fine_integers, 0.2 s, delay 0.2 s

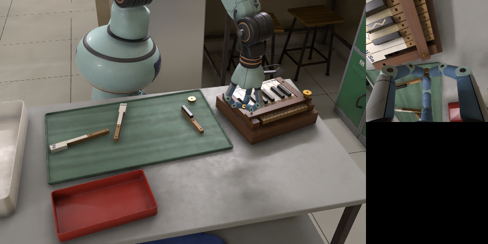R 349 -448 117, 0 0 -100, -32 -95 0, 12, tips 0 -15 132, 12 7 132, -12 6 132. Base. Camera 192 -1398 818, -2 78 -63, 100 4 1
34924,-44782,11737,30966,-5133,40,1165,0,-1474,13209,1161,660,13181,-1182,630,13225,0,0,0

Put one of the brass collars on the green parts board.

32380,-45767,11082,29876,-9604,34,0,0,-1200,13057,759,437,12962,-813,501,12958,0,21,-1
